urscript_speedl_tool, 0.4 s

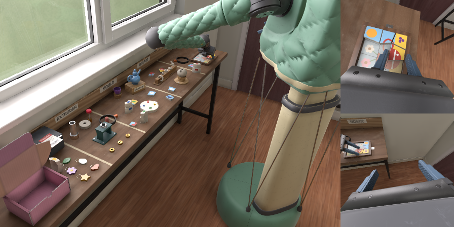R 667 694 2071, -59 59 55, 52 -25 82, 110. L 316 896 2015, 34 74 58, 87 -2 -50, 48. Base. Camera 927, 2 57 82, 100 -4 0

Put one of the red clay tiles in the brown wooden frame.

speedl(in_tool([0.000, 0.000, 0.000, 0.00, 0.00, 0.00]), a=5) # right
rq_move(0) # right
speedl(in_tool([0.012, 0.003, -0.049, 0.01, -0.04, -0.09]), a=5) # left
rq_move(138) # left
set_base([0.000, 0.000, 0.000])
